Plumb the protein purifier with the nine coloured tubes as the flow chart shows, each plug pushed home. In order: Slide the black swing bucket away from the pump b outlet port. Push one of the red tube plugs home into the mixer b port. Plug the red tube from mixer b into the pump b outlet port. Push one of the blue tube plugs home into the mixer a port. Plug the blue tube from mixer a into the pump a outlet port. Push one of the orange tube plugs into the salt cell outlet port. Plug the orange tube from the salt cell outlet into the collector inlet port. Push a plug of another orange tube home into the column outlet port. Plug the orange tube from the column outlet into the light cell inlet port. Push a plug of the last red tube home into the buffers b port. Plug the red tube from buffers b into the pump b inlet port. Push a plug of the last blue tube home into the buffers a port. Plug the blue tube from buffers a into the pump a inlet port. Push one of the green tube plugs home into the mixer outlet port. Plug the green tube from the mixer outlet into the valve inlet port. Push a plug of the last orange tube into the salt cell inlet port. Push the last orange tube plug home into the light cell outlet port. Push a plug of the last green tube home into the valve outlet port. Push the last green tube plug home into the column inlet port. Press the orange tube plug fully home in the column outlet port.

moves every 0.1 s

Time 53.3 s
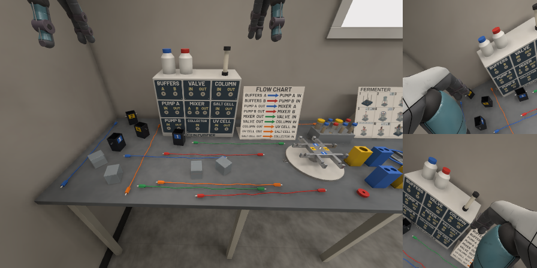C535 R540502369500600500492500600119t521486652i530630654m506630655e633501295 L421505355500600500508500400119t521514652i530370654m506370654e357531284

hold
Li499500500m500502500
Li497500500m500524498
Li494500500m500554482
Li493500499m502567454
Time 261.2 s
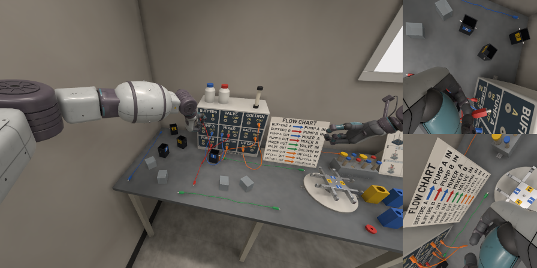C535 R641598390409527532535591524007t524539633i526578636m508555593e662584254 L503612432569542559548412506000t524452633i528435636m509446588e401539325

L525517501493517493500
L525517505493517492500
L524515510493516492500
L518511516495511495500
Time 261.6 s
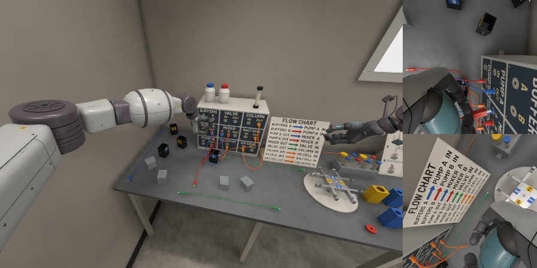C535 R641598390409527532535591524007t524539633i526578636m508555593e662584254 L513618432584539538541409505000t524452633i528435636m509446588e408552328

L512506520498506497500
L507501518
L504501513
L501499507500500500500
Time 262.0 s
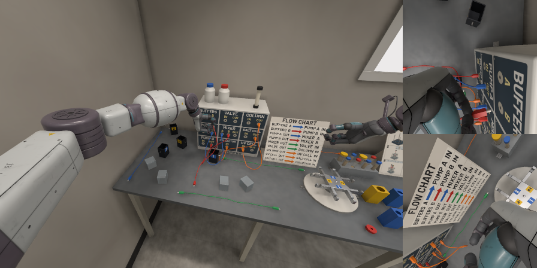C535 R641598390409526532535591524007t524539633i526578636m508555593e662584254 L518620440588537530537407505000t524452633i528435636m509446588e418557331

hold
L500501500
Lm500500499
hold
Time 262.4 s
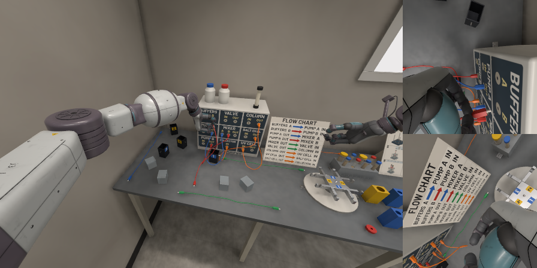C535 R641598390409526532535591524007t524539633i526578636m508555593e662584254 L518620441588537529537407506000t524452633i528435636m509446588e419557331

L500500501
L501501505
L501502508
L501502508
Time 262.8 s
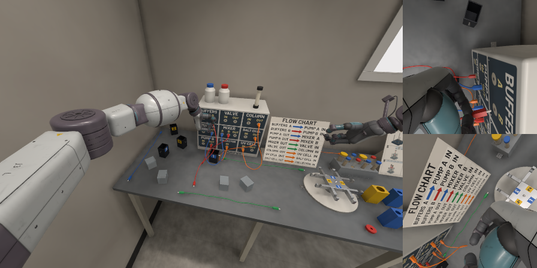C535 R641598390409526532535591524007t524539633i526578636m508555593e662584254 L518621443588537529537407506000t524452633i528435636m509446588e421558332

L501500506
L501500504
L500500504
hold
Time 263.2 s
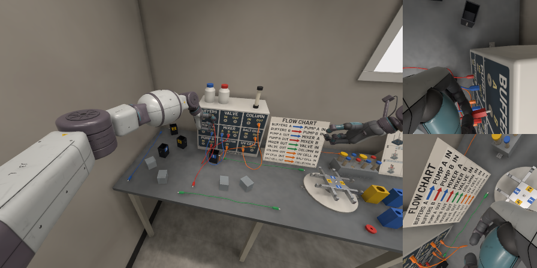C535 R641598390409526532535591524007t524539633i526578636m508555593e662584254 L519621445588537529537407506000t524452633i528435636m509446588e424558332

L499499502t501495498i501505497
L497498502m500500499
L495497502i501506497
L494496503t501496498i501504498
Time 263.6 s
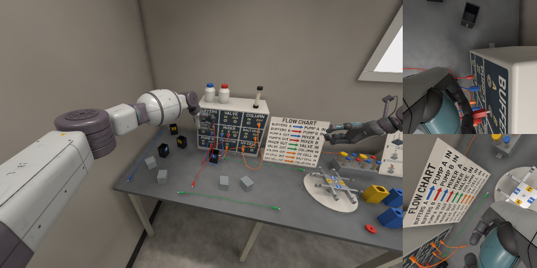C535 R641598390409526532535591524007t524539633i526578636m508555593e662584254 L518620445588537529537407506000t524452633i528435636m509446587e423558332

L494497503m500500501
L496498503
L498499503t501495498i501505497
Lt501494497i501506496
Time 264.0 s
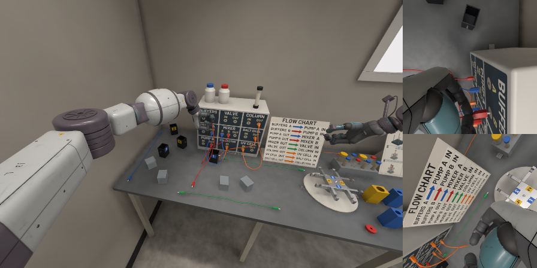C535 R641598390409526532535591524007t524539633i526578636m508555593e662584254 L517619445588537529537407506000t524452633i528435636m509446588e422558332

hold
hold
L500500506t501493497i501508496m500500499
L501500509
R500501501499500500500 L501500511t502492496i502509495
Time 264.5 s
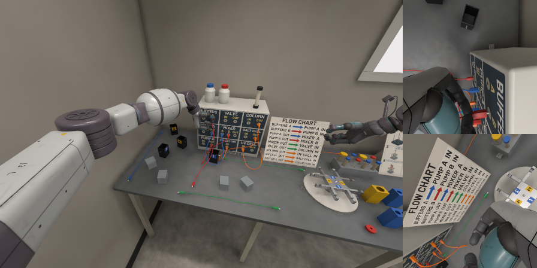C535 R641598390409526532535591524007t524539633i526578636m508555593e662585255 L517619446588537529537407506000t523452633i528434636m509446587e424558333

L501499512
L501499514t502491495i502510494m500500499
L502499515
Lt505491495i503512493
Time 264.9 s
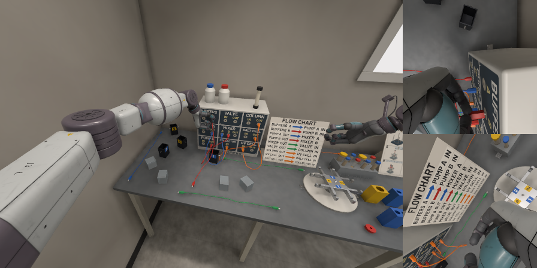C535 R641597390409527532535591524007t524539633i526578636m508555593e663584255 L517619449588537529537407506000t520451632i527433636m509446586e428559334

hold
Lt505490495i501514492m500500499
L500498509
L500498508
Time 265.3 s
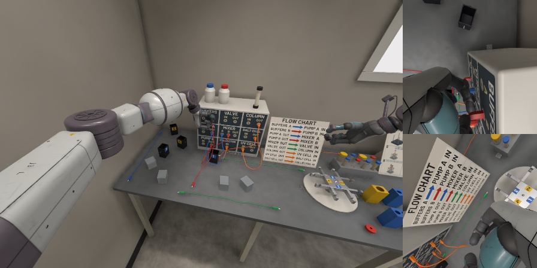C535 R641597390409527532535591524007t524539633i526578636m508555593e662584255 L517620449588538529538408506000t519450631i534432638m509446585e428559333

L500499502t507489496i497516490m500500499
L500499497
L501500497t506494498i498511493m500500502
Lt505504500i499496498m500500506
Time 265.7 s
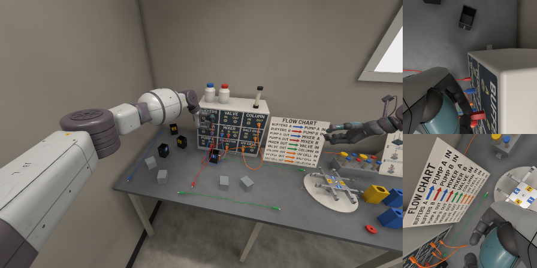C535 R641598390409527532535591524007t524539633i526578636m508555593e662584254 L517620447588537530537407506000t520451632i528434636m509446585e426558332

Lt504510502i499489499m500500507
Lt504510502i498487500m500500506
Lt503509502
Lt501504500i500497500
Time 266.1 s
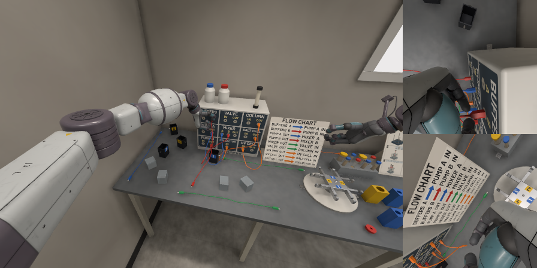C535 R641598390409527532535591524007t524539633i526578636m508555593e662584254 L517620447588537530537407506006t524461634i526422636m509446593e426558333

Lt500500499
Li500501500
hold
hold
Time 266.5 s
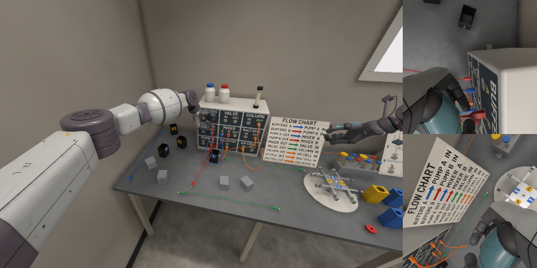C535 R641598390409527532535591524007t524539633i526578636m508555593e662584254 L517620447588537530537407506007t524461633i526422635m509446593e426558332

hold
L499499500
L494497501
L488494500
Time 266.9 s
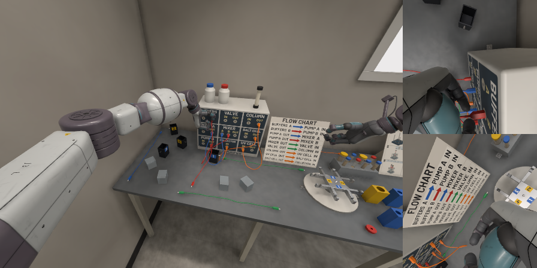C535 R641598390409527532535591523007t524539633i526578636m508555593e662584254 L516619447588537530537407506006t524461633i526422635m509446593e425558332

L482492492
L478491484499499500500
L476491479497495501500
L479491477494491502500e467480492
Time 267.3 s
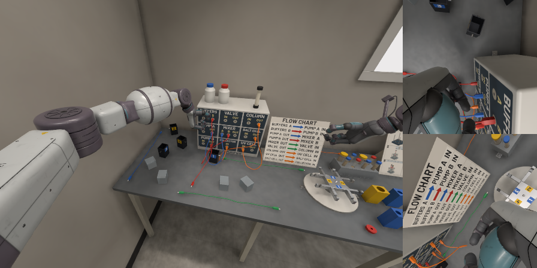C535 R641598390409527532535591524007t524539633i526578636m508555593e662584254 L508616442587538532538408509006t524461633i526422635m509446593e413555329

L484493479491487502500e477478494
L489495482490485502500
L491495483489485503500
L491496482489485503500
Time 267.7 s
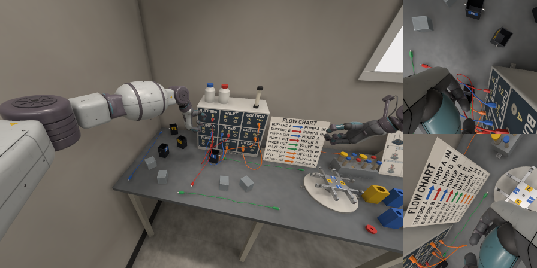C535 R641598389409527532535591524007t524539633i526578636m508555593e662584254 L502613434577546544536411528006t524461633i526422635m509446593e404546327

L491497482489485503500
L492497482489485503500
L493497482489485503500
L494498482489485503500
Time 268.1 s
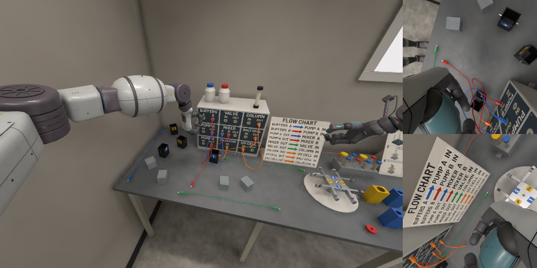C535 R641598389409527532535591524007t524539633i526578636m508555593e662584254 L498612427564556553531418549006t524461633i526422635m509446593e402540326

L494500482489485503500
L495501482489485503500
L495504482489485503500
L496505482489485503500
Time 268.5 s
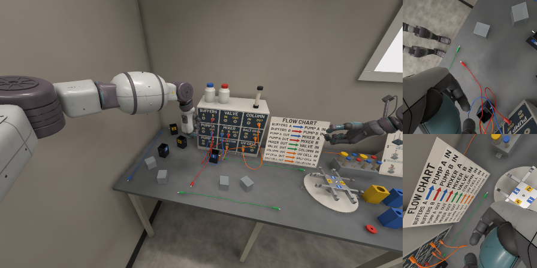C535 R641598389409527532535591524007t524539633i526578636m508555593e662584254 L494613419549566556520428567006t524461633i526422635m509446593e402535325

L497507483490484503500
L497509484490484503500
L498510485489485503500
L499511486489485503500
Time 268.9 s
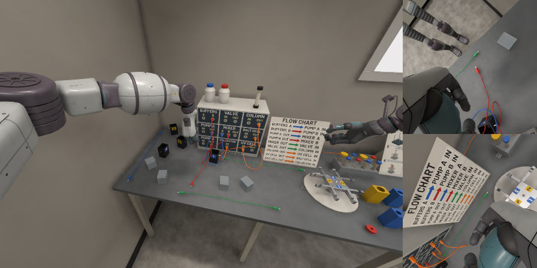C535 R641598389409527532535591524007t524539633i526578636m508555593e662584254 L492617412533577555506440580006t524461633i526422635m509446593e403534326

L500513487489485503500
L499514487489485503500e510501503
L499514488490485503500
L500513489490485503500
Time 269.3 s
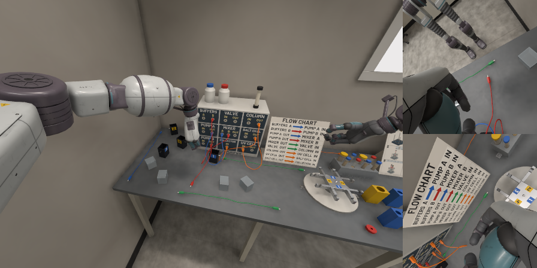C535 R641598390409527532535591524007t524539633i526578636m508555593e662584254 L491623406517585549489452587006t524461633i526422635m509446593e407535327

L500516488489484502500
L500515490490484502500
L501515491490485503500
L501516491490485503500
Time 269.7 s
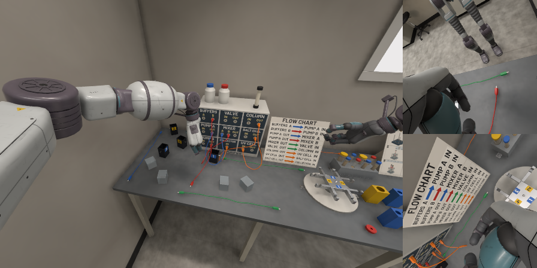C535 R641598390409527532535591524007t524539633i526578636m508555593e662584254 L491630401504592538470465589006t524461633i526422635m509446593e411539329

L501517491490485503500
L499516492490484503500
L500516492490484502500
L500517493490485502500
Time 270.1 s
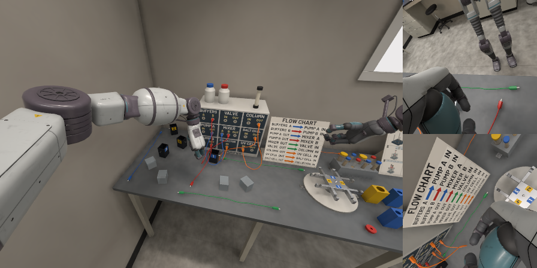C535 R641598390409527532535591524007t524539633i526578636m508555593e662584254 L490637396492597523450476583006t524461633i526422635m509446593e415544330

L500518494490485502500
L500518494490485503500
L499519494490484503500
L500518496490484502500
